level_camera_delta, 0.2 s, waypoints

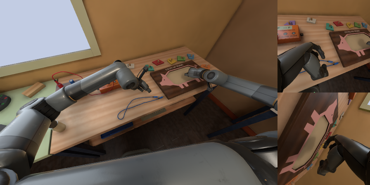R 432 484 558, 49 40 77, -87 28 41, 28, tips 17 16 108, 27 77 109, 6 44 75, -13 40 66. L 63 455 363, 71 70 -8, 32 -42 -85, 9, tips 17 -28 108, 25 -64 109, 6 -43 75, -13 -40 67. Base. Head -9 53. Camera 601, 0 80 60, 100 0 0

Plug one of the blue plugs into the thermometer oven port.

R500500501500500500501t500500500i500500500m500499500r500500499 L524568521519507507501t500500500i500499500m500500500r500500500 B500500500
